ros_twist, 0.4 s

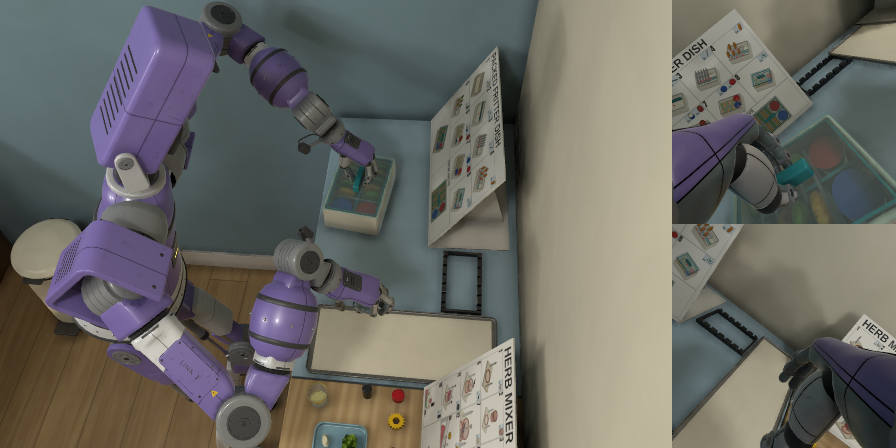R 436 -100 184, -1 0 -100, 100 -1 -1, 63, tips 15 8 125, 23 86 125, 6 85 126, -10 40 66. L 411 303 94, 0 0 -100, -98 21 0, 12, tips 15 -34 124, 24 -61 125, 6 -61 125, -10 -43 55. Base. Camera 512 -770 1395, -9 58 -81, 100 5 -8

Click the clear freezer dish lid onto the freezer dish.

right_twist: {linear: {x: 0.000, y: 0.000, z: 0.000}, angular: {x: 0.00, y: 0.00, z: 0.00}}
right_gripper: {position: 0.063}
right_thumb: {thumb_x: 0.000, thumb_y: 0.000, thumb_z: 0.000}
right_index: {index_x: 0.000, index_y: 0.000, index_z: 0.000}
right_middle: {middle_x: 0.000, middle_y: 0.000, middle_z: 0.000}
right_ring: {ring_x: 0.000, ring_y: 0.000, ring_z: 0.000}
left_twist: {linear: {x: 0.000, y: 0.000, z: -0.001}, angular: {x: 0.00, y: 0.00, z: 0.00}}
left_gripper: {position: 0.017}
left_thumb: {thumb_x: -0.002, thumb_y: 0.024, thumb_z: 0.005}
left_index: {index_x: 0.002, index_y: -0.019, index_z: 0.005}
left_middle: {middle_x: 0.000, middle_y: -0.017, middle_z: 0.005}
left_ring: {ring_x: 0.000, ring_y: 0.000, ring_z: 0.000}
cmd_vel: {linear: {x: 0.000, y: 0.000}, angular: {z: 0.000}}
